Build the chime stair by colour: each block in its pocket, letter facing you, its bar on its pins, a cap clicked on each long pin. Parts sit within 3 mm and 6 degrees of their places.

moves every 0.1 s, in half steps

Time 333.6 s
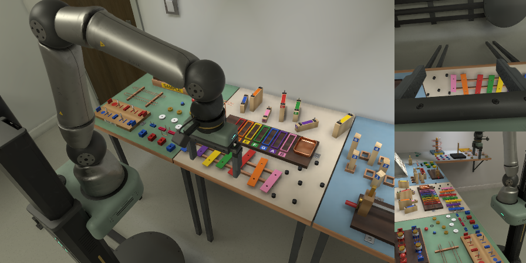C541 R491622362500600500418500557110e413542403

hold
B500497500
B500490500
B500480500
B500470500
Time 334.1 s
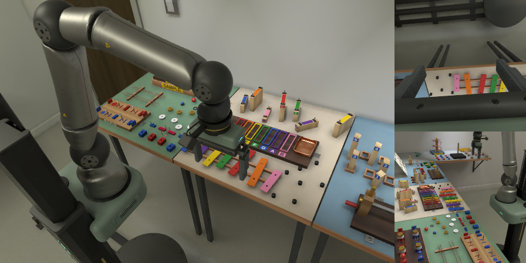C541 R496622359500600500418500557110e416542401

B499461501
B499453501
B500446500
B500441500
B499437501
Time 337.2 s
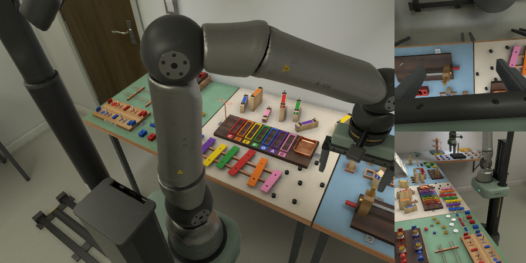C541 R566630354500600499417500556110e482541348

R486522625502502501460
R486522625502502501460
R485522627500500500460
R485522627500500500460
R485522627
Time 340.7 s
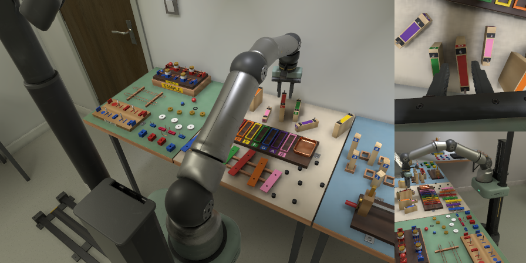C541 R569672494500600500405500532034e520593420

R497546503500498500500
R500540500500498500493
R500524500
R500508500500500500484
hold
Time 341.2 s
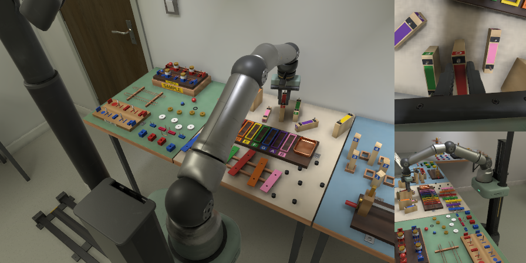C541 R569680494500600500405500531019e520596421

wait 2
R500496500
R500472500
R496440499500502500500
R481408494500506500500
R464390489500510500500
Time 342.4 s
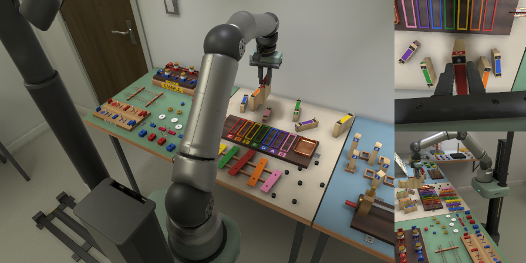C541 R543647486500600501412500548019e502567408

R380492462500516500500
R386516464498514499500
R399542468498512501500
R437582481499508502500
R475608493
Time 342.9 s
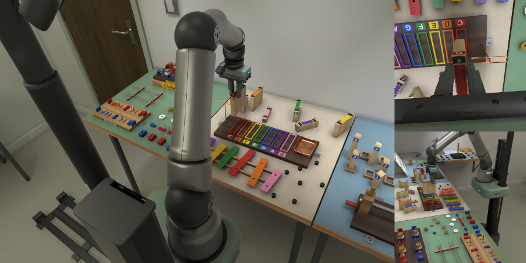C541 R515655478500600500418500558019e489558401

R496602499
R500572500
R500536500
hold
hold
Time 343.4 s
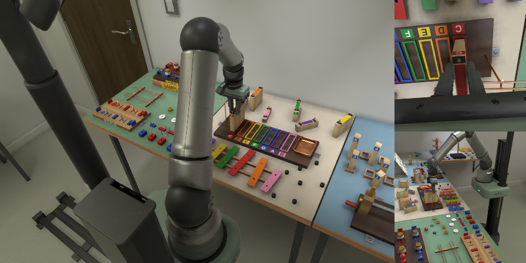C541 R515672477500600500418500558019e490562407

hold
hold
hold
R500502500501500498500
R500506500499500498500
R500510500499500498500
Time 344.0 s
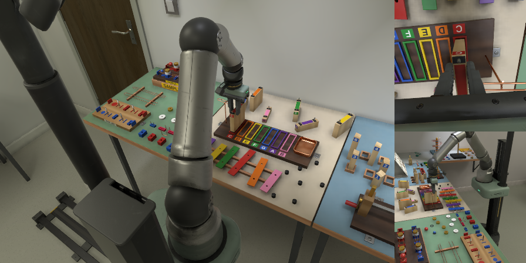C541 R515673477501600499418501558019e490563407

R500510500
R500510500
R500508500
hold
R500502500
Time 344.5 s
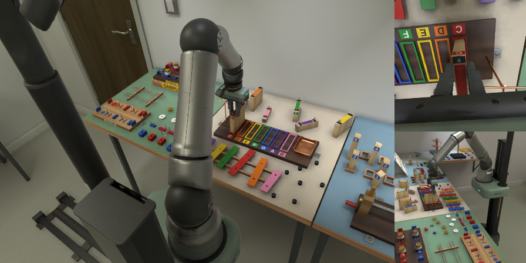C541 R515675477501600500418501558019e490564408

hold
hold
R500500500500500500510
R500500500500500500506
hold
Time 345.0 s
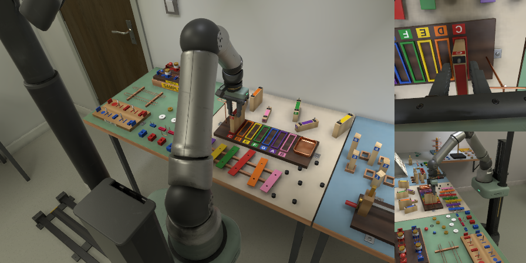C541 R515675477501600499418501558025e490564408

hold
R500494500
R500474500
R502448501500494500500
R505416506502474499500
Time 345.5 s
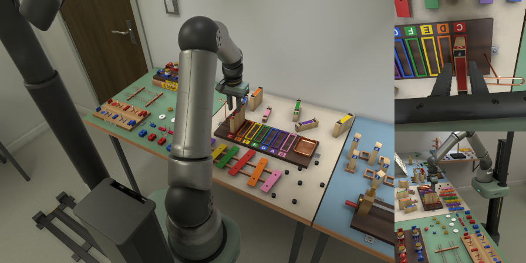C541 R515667478501600500416501554025e490562406

R509394511503450497500
R513396519504428495500
R519412529502412492500
R528428540502404492500
R536440548501402490509
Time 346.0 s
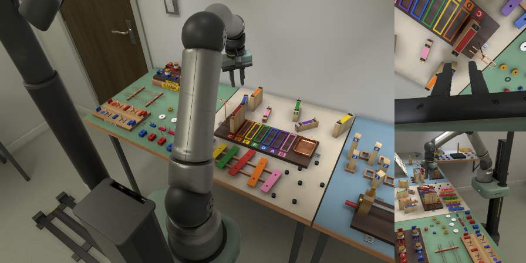C541 R520642485505600506402506480026e493557399

R541456558502404488500
R543470565502404488500
R548486569500404487500
R550498571498402485500
R548512571499404483500
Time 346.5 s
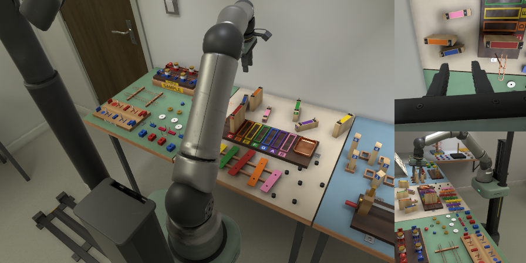C541 R533637504510599512458515411034e503568408

R547524566497404482500
R542540561497404480500
R538554555497406480500
R531564545496408478500
R523576534494408477500
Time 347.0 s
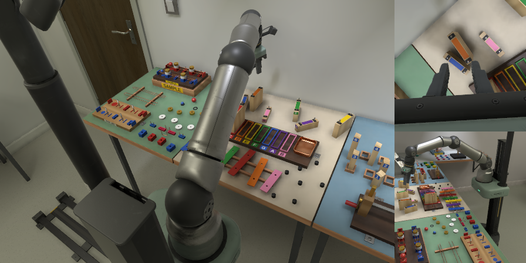C541 R543651518514597519546510412034e512585420

R515590525494416479500
R511600518495430482500
R507590511498456487500
R503566503500482494500
R500534500
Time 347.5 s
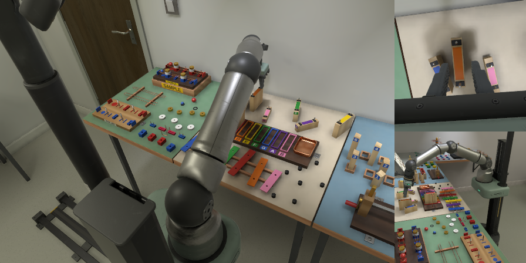C541 R546673522517596522580500440034e516595423

R500510500
hold
hold
R497518503
R496534505
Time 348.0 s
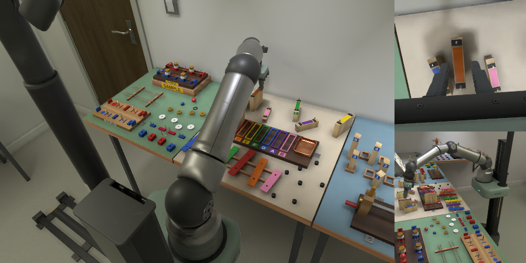C541 R545676522517596522580500440034e516596424

R497540503
R500534500500500500493
R500522500
R500510500500500500484
hold
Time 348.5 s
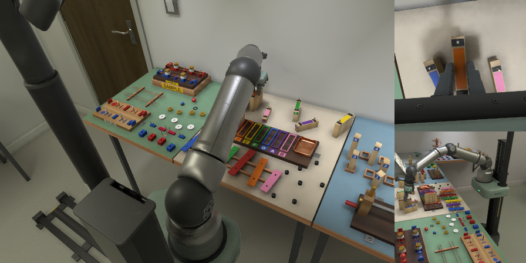C541 R545682522517596522580500440019e517599425

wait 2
R500496500
R500474500500504500500
R501444498500512500500
R498412493500538500500
R495396488500568500500
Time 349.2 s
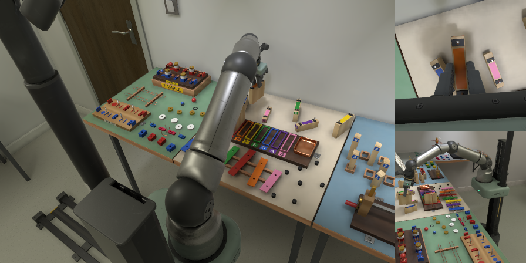C541 R545668521521596518566500425019e514594424

R489400482500588500500
R487414475500598500500
R485424466500602500500
R482432457500604500500
R478442448498604499500
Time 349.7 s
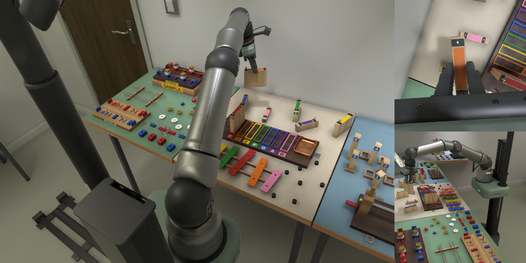C541 R541646512527596495478501402019e503592428

R475454438498602501500
R471466431499602502500
R468476426500602500500
R467488423498602499500
R468500424498602501500
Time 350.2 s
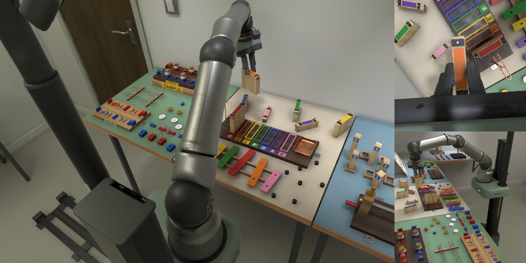C541 R532639493511596475407501463019e500582422

R470516426499604502500
R471534431499602502500
R476560441499600502500
R480584454499592502500
R489606474498564499500e499502502
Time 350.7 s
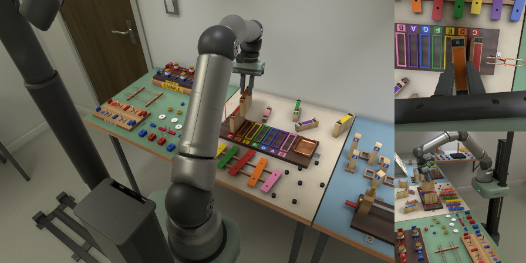C541 R526655477486596477413500550019e500570412

R495614488498532499500e503522520
R497598497500512500500e506528523
R501570498
R500534500
R500510500
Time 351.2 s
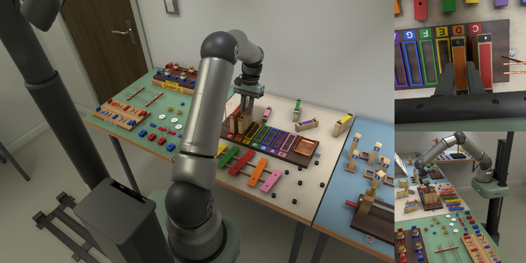C541 R526674477484596478418500558019e501576417

hold
hold
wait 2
R500504500
R500508500
R500510500
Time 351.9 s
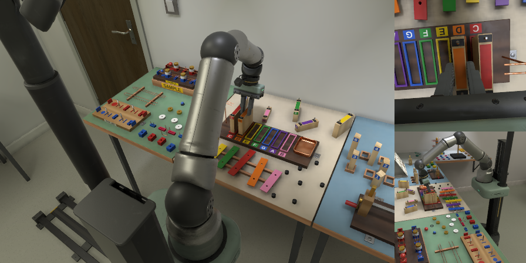C541 R526675476484596478418500557019e501576417

R500510500
R500510500
R500510500
hold
hold
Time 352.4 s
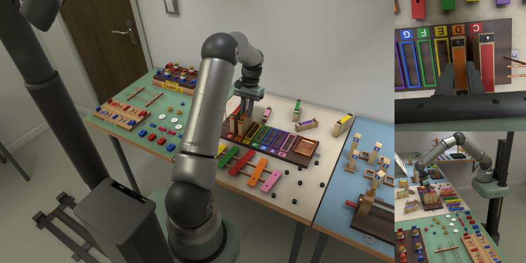C541 R525677476484596478418500557019e502577418

R500500500500500500510
R500500500500500500506
hold
hold
R500496500
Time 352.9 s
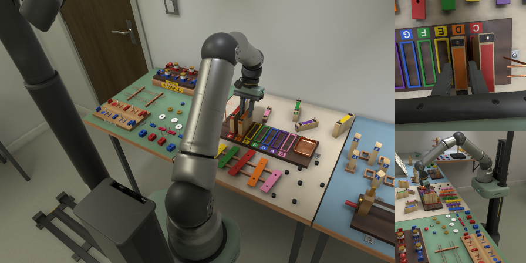C541 R525677476484596478418500557025e501577418

R502474499
R513452498502496501500
R554456493506478502500
R596472487512458503509
R611490483518434503500
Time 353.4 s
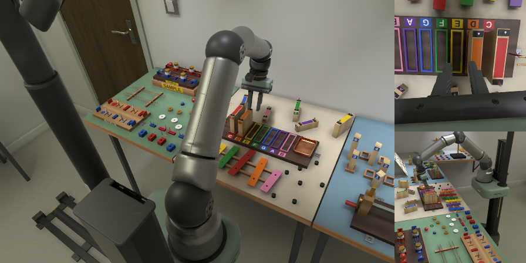C541 R537669475486597480410496543027e506575414

R607496484522412502500
R602498487522402502500
R602500487519400499500
R601502484516398494500
R600500486515398492500
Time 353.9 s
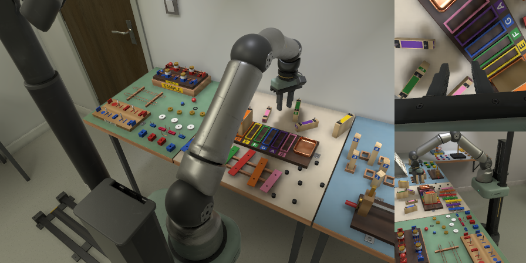C541 R565668471499600492411496455034e521575405

R600498486513398491500
R600500486510398488500
R600502486506398485500
R600500486503400482500
R600500486502402480500
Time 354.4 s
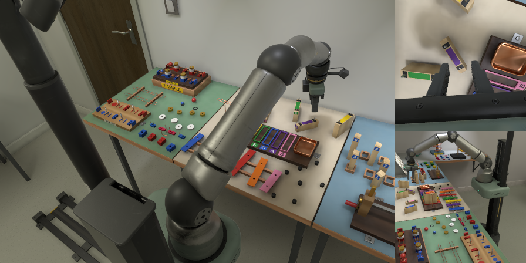C541 R593668467512599505487507401034e535580395

R602502487498404479500
R606508486496414478500
R606518486497428480500
R579534488498454487500
R542546494500480494500
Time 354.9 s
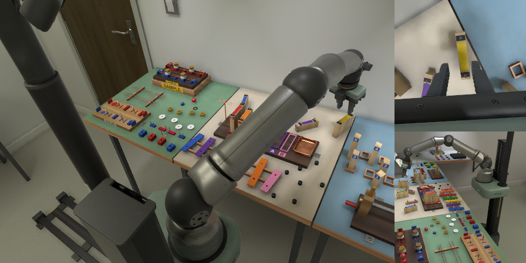C541 R620672463522596515556501417034e548593389

R513532500
R502510501501500498500
R498500499
hold
R500504500
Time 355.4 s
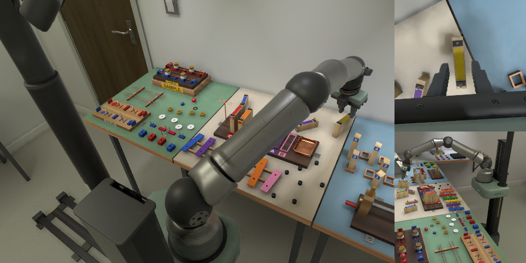C541 R622677463522596516558500418034e550595390

R499516502
R499532504
R501538502
R499536502500502500493
R500522500
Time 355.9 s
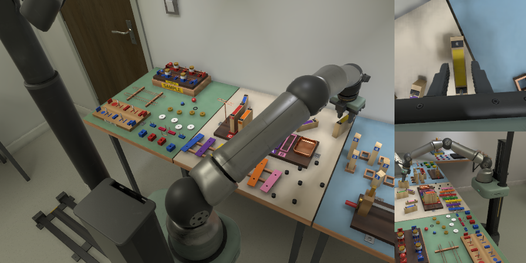C541 R622684463523596516557500418027e551599391

R500508500500500500484
R500502500
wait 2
R498498501
R496476501
R489450501500508500500
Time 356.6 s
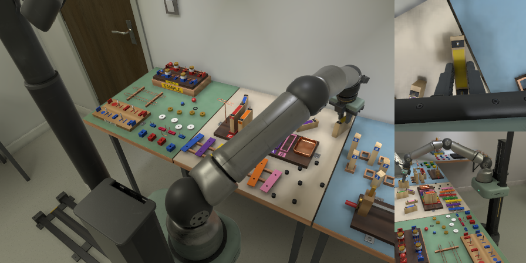C541 R621684464523596516557500418019e550598391

R460436503500530500500
R425438507500554500500
R408454508500576500500
R406478507499592502500
R405496509498598501500
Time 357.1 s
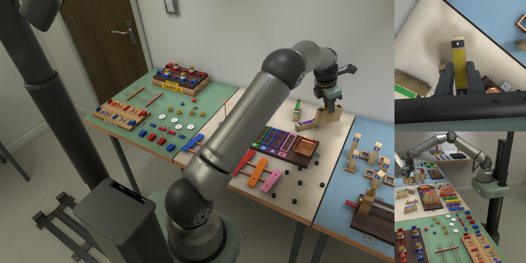C541 R603671465527596502504501400019e534581398

R405500509498598499500
R403500509500598500500
R404500507499598502500
R406500507499598502500
R406500507499596502500
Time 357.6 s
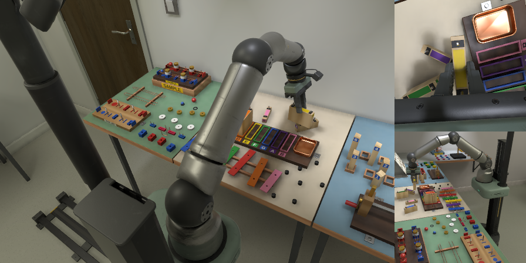C541 R576671467517596479422500437019e519580410

R406500507498596499500
R405500509498598499500
R405500509499598502500
R406500507501596502500
R397506509500586500500
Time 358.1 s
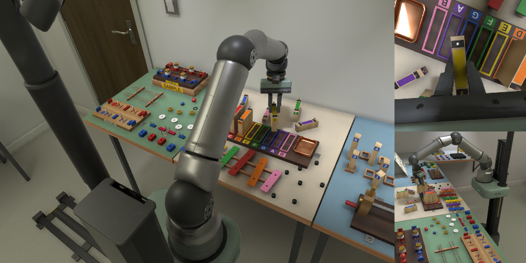C541 R550671470493596474403500524019e510578414

R395514510500572500500
R425528507499546502500
R462536503499520502500
R487528502
hold
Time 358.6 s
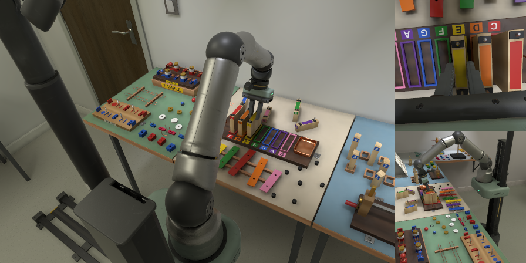C541 R533677471484596477418500558019e505576416

R500500500
hold
hold
R501504498
R501508498
R500510500
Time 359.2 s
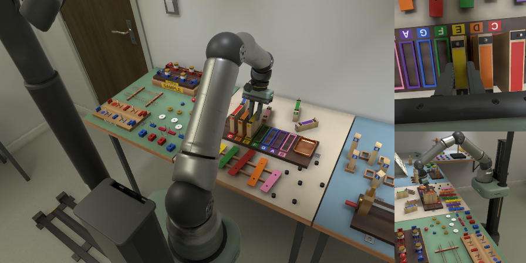C541 R533678471484596478418500557019e505576416

R500510500
R500510500
R500510500
hold
hold
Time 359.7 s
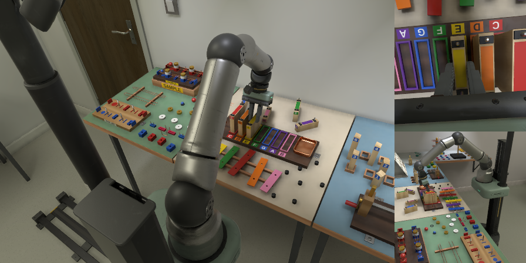C541 R533681471484596477418500557019e505577417

R500502500500500500510
R500502500500500500506
hold
hold
R500494500
R502470501
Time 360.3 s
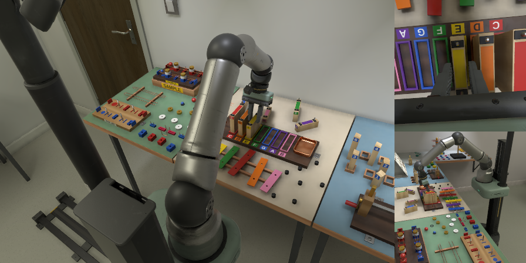C541 R533681471484596477418500557025e505577417

R510448503
R544446519
R584458540502500499509
R608480551511494493500
R614496553521488485500
